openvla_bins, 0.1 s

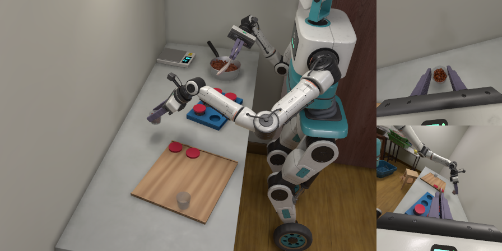R 209 -323 1779, -36 75 -55, -88 -47 -6, 3. L -146 -46 1605, -67 39 63, 34 -59 73, 51. Base. Camera 1091, 1 -78 -63

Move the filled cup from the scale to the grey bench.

128 128 128 128 128 128 0 128 128 128 128 128 128 97 128 128 131
